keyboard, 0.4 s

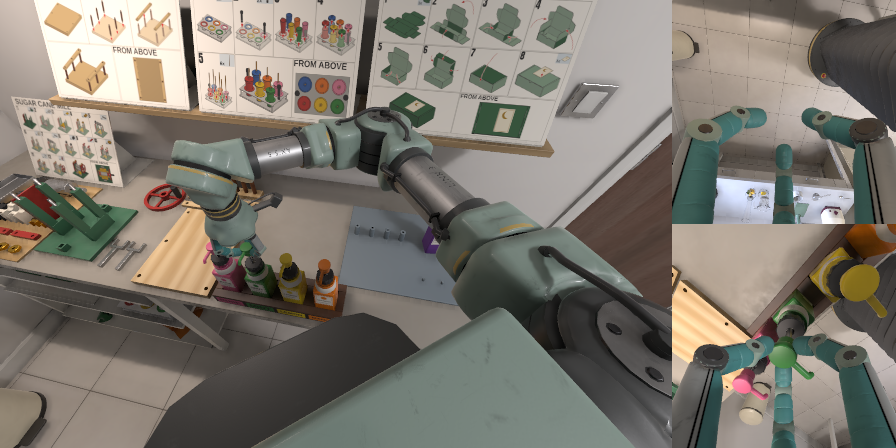R -196 455 313, -5 99 14, 2 14 -99, 21, tips 0 -19 146, 16 9 146, -16 9 146. L -487 109 -38, 0 100 0, 88 0 47, 40, tips 0 28 146, 24 -14 146, -24 -14 146. Head -25 50. Camera 693, 0 77 64, 100 0 0

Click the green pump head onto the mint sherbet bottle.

R> f8 j1 x15
